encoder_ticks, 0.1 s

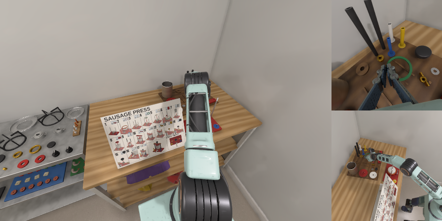R joints 25 69 -9 58 32 9 -24, 765 -419 59, 61 -36 -71, -50 -87 0, 5. Torso joints 430. Base. Camera -3 106 709, 67 -25 -70, -36 -93 0
2333,2835,1944,2712,2411,2149,1770,5,430,0,0,2048

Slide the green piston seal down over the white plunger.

2356,2790,1949,2698,2389,2238,1750,0,430,0,0,2048
